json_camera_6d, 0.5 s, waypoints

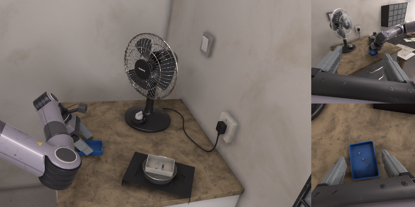R -244 141 1002, 52 67 53, 19 51 -84, 83. L -605 -182 989, 96 28 -8, -26 71 -66, 94. Camera 692, 13 -85 -50
{"right": {"position": [-0.244, 0.141, 1.002], "rotation": [0.832, -0.539, -0.133, 0.195, 0.507, -0.840], "gripper": 0.083}, "left": {"position": [-0.605, -0.182, 0.989], "rotation": [0.129, -0.651, -0.748, -0.258, 0.706, -0.660], "gripper": 0.094}}

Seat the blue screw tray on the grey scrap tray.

{"right": {"position": [-0.239, 0.154, 1.011], "rotation": [0.830, -0.541, -0.135, 0.194, 0.508, -0.839], "gripper": 0.054}, "left": {"position": [-0.605, -0.182, 0.989], "rotation": [0.129, -0.651, -0.748, -0.258, 0.706, -0.659], "gripper": 0.094}}
